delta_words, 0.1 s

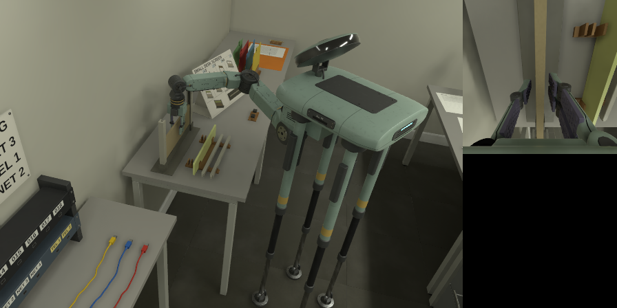R -190 1066 1635, 0 100 0, 97 0 -24, 32. Base. Camera 1188, 5 59 80, 100 -8 0

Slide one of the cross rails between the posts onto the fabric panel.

R up 18 tipaway 0 B500500500
